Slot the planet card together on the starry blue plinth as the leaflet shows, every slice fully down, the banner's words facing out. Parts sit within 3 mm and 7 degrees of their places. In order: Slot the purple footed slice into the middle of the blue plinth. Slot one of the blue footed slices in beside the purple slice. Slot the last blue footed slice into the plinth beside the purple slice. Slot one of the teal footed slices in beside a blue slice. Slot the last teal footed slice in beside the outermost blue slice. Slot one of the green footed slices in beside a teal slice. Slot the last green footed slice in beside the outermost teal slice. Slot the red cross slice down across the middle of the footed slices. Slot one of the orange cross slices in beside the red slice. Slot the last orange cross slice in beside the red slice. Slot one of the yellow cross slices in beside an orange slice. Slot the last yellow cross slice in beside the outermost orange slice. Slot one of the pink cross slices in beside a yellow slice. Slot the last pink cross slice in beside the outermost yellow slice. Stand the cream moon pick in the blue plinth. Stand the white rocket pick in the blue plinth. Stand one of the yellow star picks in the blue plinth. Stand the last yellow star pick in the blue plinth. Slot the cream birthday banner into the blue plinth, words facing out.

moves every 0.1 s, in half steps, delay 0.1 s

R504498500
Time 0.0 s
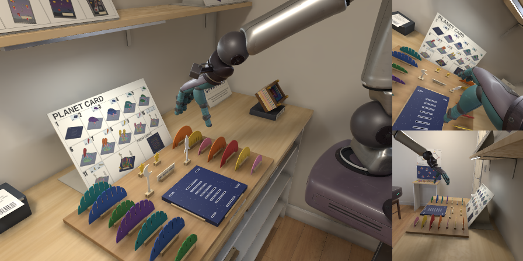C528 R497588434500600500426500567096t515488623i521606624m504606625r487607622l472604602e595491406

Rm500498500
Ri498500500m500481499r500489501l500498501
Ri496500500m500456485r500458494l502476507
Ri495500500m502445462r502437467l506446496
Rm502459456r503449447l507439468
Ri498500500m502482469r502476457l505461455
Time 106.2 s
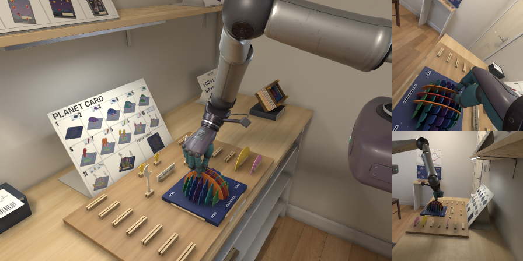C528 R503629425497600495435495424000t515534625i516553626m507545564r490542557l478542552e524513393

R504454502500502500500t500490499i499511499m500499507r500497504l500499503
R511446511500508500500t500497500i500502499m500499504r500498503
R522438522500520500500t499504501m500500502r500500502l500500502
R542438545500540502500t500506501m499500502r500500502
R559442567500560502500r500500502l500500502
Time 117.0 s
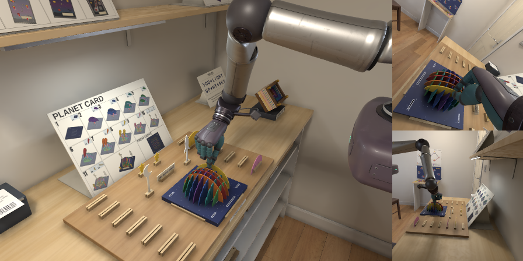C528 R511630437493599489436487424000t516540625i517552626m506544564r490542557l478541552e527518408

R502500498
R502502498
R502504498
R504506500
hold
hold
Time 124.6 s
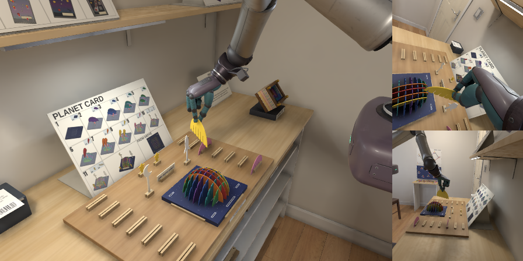C528 R501599446491599496408490461000t515539624i517551626m506545564r490541558l479541553e534490399

R507558358498422500500
R507566376498430500500
R506566410498448500500
R504558446500468500500
R503544474
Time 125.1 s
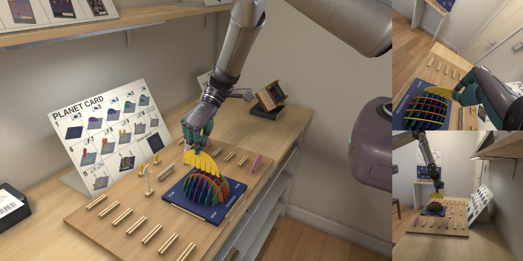C528 R501611423493599492434490426000t515539624i517551626m506545564r490541558l479541553e530495394

R503530490
R502516498
hold
hold
hold
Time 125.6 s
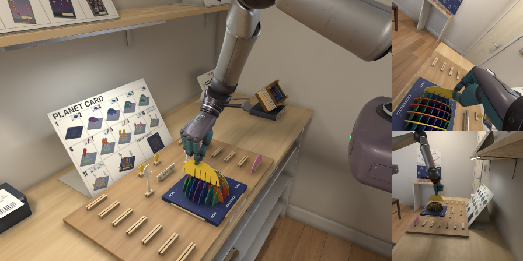C528 R501616421494599492436490424000t515539624i517551626m506545564r490541558l479541553e528500394

hold
hold
R504498502
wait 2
R502500502498504500500
R500504500496506498500
R500514500496506498500
R502524500
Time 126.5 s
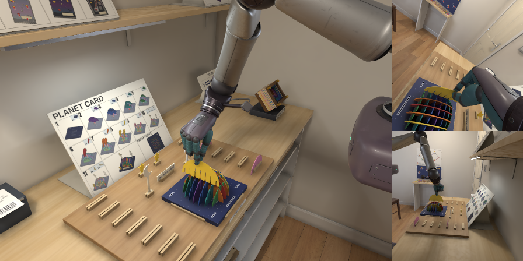C528 R501617421494599491434489425000t515539624i517551626m506545564r490541558l479541553e528501395

R504534500
R504542500
R502548500
R502550500
R502544500
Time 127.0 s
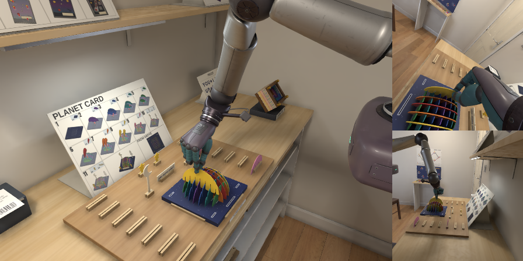C528 R501625421495599490434489426000t515539624i517551626m506545564r490541558l479541553e527506397

R502534500
R502522500
R502510500
hold
hold
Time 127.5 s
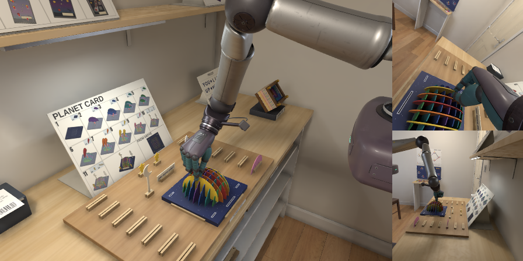C528 R501631421495599491434489426000t515539624i517551626m506545564r490541558l479541553e525512399

hold
Rt501504499i500496499
R502500500t501500500i500501500
R502498500t500498500i500502500
R502496498t500496500i499506501
R502488498t500490500i498514500m500499503r500500502l500500502
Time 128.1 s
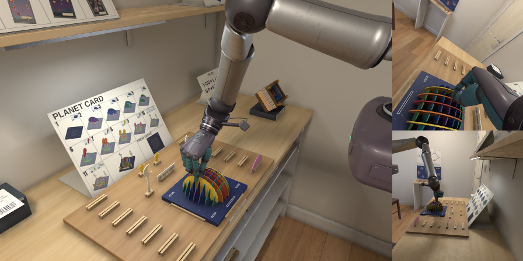C528 R501631421495599491434489426000t515537625i517551626m506545564r490541558l479541553e525512399

R502478498t500487499i498518499m500499505l500499504
R502464500t500487500i499512499m500499507r500499506
R504454502500502500500t500489500i500504500l500500503e506470485
R513446509500508500500t500493500m500500505r500499504l500500502
R526440519500520500500t500502500m500500502
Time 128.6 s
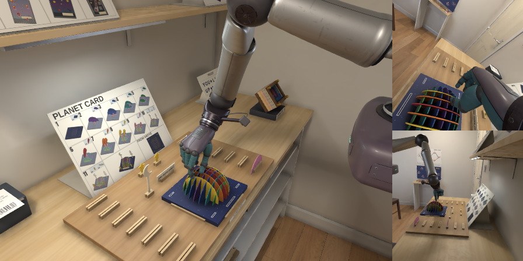C528 R501626421495599491434490426016t515524624i515567626m506543571r491540563l478540557e526508397

R554438542500540500500t500506500m500500502r500500502l500500502
R578444561500558500500t500507501
R598460577500572500500l501499502
R604478581500580500500t500502500l501499501e529468545
R606496584502582500500e525486551
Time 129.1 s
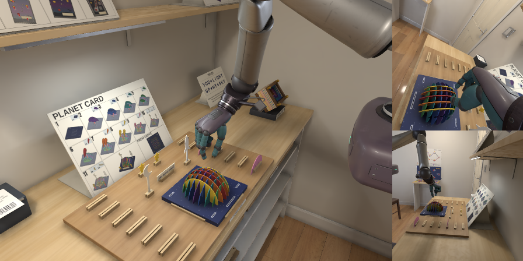C528 R514614432492599493412490454011t515528625i515566626m507543574r490540566l479539560e533494402

R608512584502582500500e520502556
R608526584502582500500e519516566
R608538584500582500500e515534570
R606550584500582498500
R606562584502582498500
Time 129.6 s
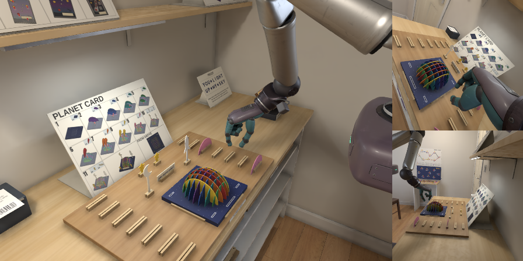C528 R536618450489599500401489513011t515529624i515566626m507543574r491540566l479539560e537499415

R600570579502578498500
R591574570502570500500
R569566552502552500500
R545556533502534500500e503558530
R520540516502518498500e497542512
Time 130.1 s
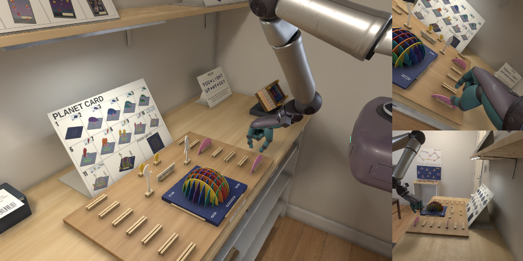C528 R555632465491599505420490559011t515529624i515566626m507543574r491540566l479539560e541512429

R508528505
R502514500
R502506498500500500500
hold
hold
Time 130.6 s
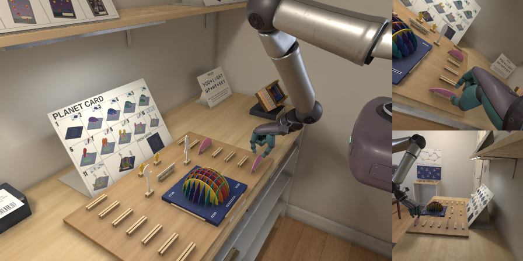C528 R557637466492599506423490563011t515529624i515566626m507543574r491540566l479539560e541516430

hold
hold
hold
R500500498
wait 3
R500508500t499504500i500493500
R500516500
R500520500t500504500i501493499
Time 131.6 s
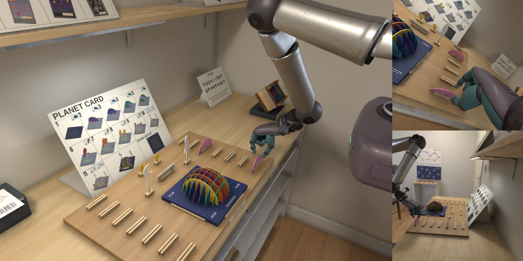C528 R557638466492599506423490563009t515529624i515564626m507543574r491540566l479539560e541516430

R502516500t500504500i501493499
Rt501504500i501494500
Rt500504500
Rt500504500i500495500
Rt500504500
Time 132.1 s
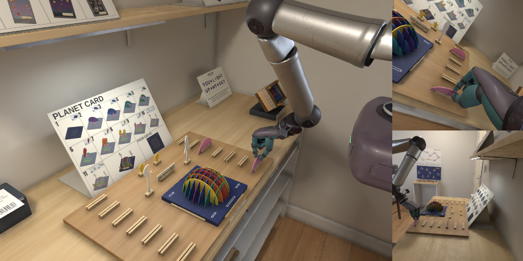C528 R557641466492599506423490563000t515537624i517553626m507543574r491540566l479539560e541519431

Rt500504500
Rt500503499i500496499
R502496498t501506497i502492497m500500498r499500498l500500498
R502494498m500500497r500500497
R502488500t501508498i502492497m500500497l501500497
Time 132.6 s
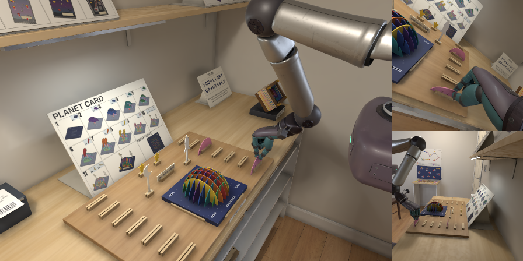C528 R557641466492599506423490563000t515538624i517551625m507543573r490540565l479539559e541518431

R500482500m500500497r500500497
R500472498i500493498m500500497r500500497l501501497
R496466496500496500500m500500497
R485454488500484500500i500491497m500500497r500500497l500500498
R472446481500468500500m500500497r500501498l500500498
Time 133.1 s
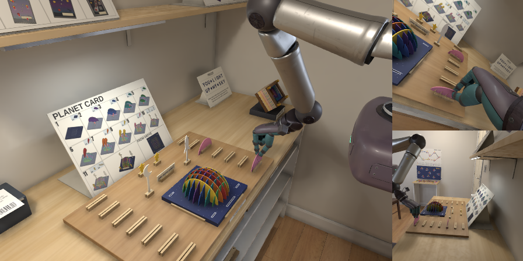C528 R556636466492599506422490562000t515539625i517551626m507543568r490540560l479540555e541513429

R453434471500450500500e494446465
R442428464500436500500e489444455
R430428456500426500500i501493497m500501499r499501499l500501499e489446451
R426432454500420500500e489452451
R425442452498418502500e489462455
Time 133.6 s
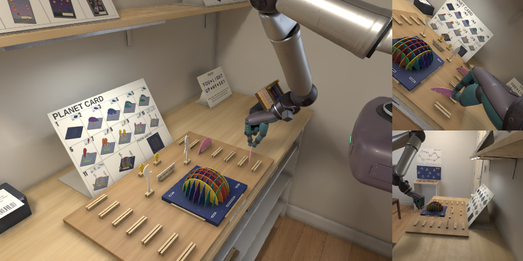C528 R545622459490600503404490526000t515538625i517550625m507544565r490541558l479540553e539501420

R426452454498418500500e487476456
R426464454498418500500i501496499r500501499
R424476454500418500500
R424490454500418502500
R424502454500420502500
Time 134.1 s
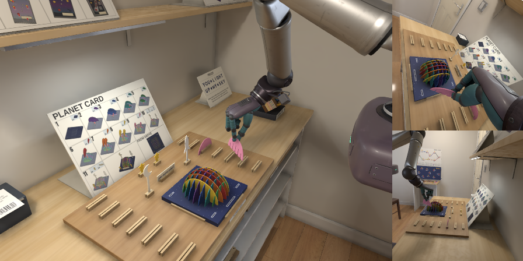C528 R528613449491600497406490467000t515538625i517550625m507544565r490542557l479541552e535498411

R430518456498424500500
R438532459498434500500
R453540469500450500500
R470542481500468502500
R487534491500484502500
